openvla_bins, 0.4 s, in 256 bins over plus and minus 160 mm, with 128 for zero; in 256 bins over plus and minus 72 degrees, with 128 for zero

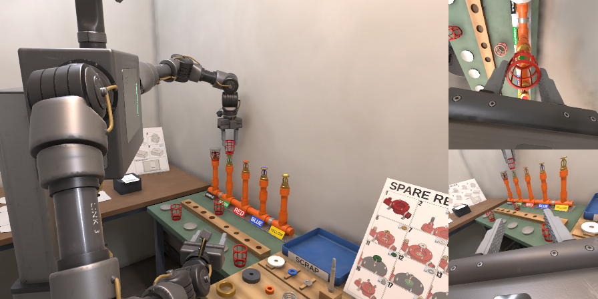R -39 255 931, 19 -25 95, 98 5 -18, 66. L 26 -32 1529, 0 97 25, 93 -9 37, 50. Base. Camera 668, 1 -97 -25

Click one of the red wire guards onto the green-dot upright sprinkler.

128 128 128 128 128 128 154 128 131 128 128 128 128 93 128 128 128
